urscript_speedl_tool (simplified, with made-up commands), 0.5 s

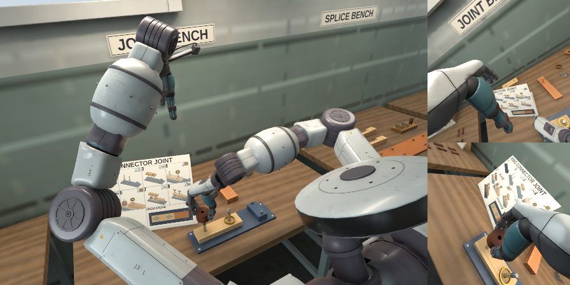R -87 701 747, 0 100 0, -83 0 56, 45, tips 22 24 153, 34 90 155, 9 89 154. L -175 295 802, 0 100 0, 45 0 -89, 119, tips 21 14 152, 30 -130 154, 6 -130 154. Base. Camera 1702, -3 48 88, 100 7 0

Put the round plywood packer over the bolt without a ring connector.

right: speedl(in_tool([-0.003, -0.003, 0.015, 0.00, 0.00, 0.00]), a=5)
right: rq_move(190)
right: set_thumb([0.000, 0.000, 0.000])
right: set_index([0.000, 0.000, 0.000])
right: set_middle([0.000, 0.000, 0.000])
left: speedl(in_tool([0.000, 0.000, 0.000, 0.00, 0.00, 0.00]), a=5)
left: rq_move(0)
left: set_thumb([0.000, 0.000, 0.000])
left: set_index([0.000, 0.000, 0.000])
left: set_middle([0.000, 0.000, 0.000])
set_base([0.000, 0.000, 0.000])
